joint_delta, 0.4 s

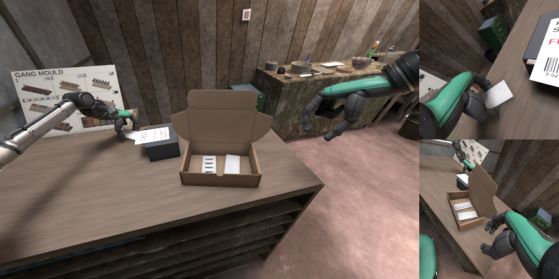R joints 75 68 -44 108 105 -79 2, 464 -213 208, -17 19 -97, 74 67 0, 30, tips 15 24 124, 24 69 125, 6 69 125, -10 40 66, -21 39 60. L joints 66 55 -49 67 76 -60 -12, 642 407 30, 0 0 -100, -96 27 0, 44, tips 15 -17 124, 23 -76 126, 7 -76 125, -10 -41 57, -22 -41 51. Torso joints 240. Base. Head 6 32. Camera 147 9 422, 77 8 -63, 10 -100 -1

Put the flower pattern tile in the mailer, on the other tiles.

R500500500500500500500501t500501500i500500500r500500500l500500500 L441618543640595474447486t501490499i499506499m500505499r499498499l500500500 B500500500 E500500
